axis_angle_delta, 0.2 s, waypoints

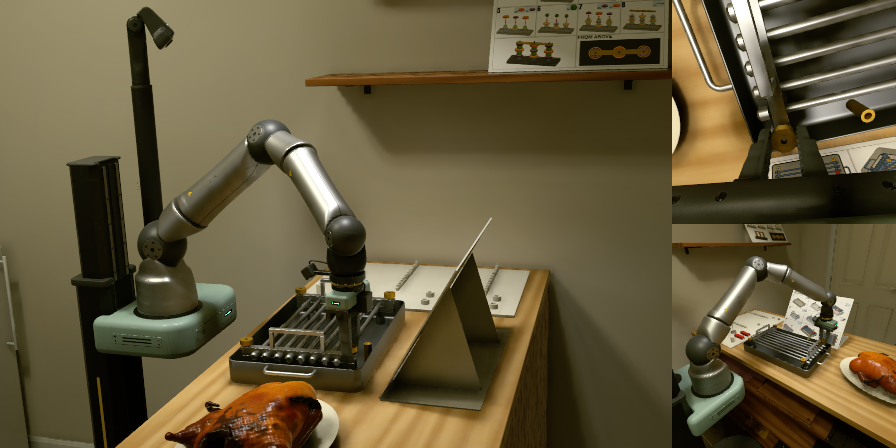R 574 -231 81, 0 0 -100, 13 99 0, 25. Base. Camera 1052 -1711 690, -31 92 -23, 95 31 -4

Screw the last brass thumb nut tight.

position: 0.0 0.0 0.0; rotation: -0.09 -0.02 -1.00 1.4; gripper: 0.0
